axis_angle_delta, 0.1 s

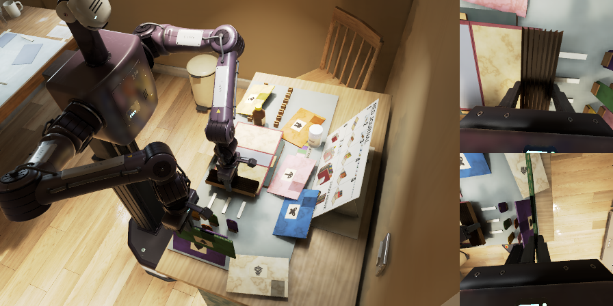R 449 -301 287, 0 1 -100, -2 -100 -1, 5. L 439 -5 77, -1 0 -100, 2 -100 0, 57. Base. Camera 815 -635 1185, -31 53 -79, 92 38 -10

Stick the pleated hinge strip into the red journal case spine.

right position: 0.0 0.1 0.0; gripper: 0.0
left position: -0.1 6.3 0.0; rotation: 0.76 0.64 0.03 0.2; gripper: 5.3
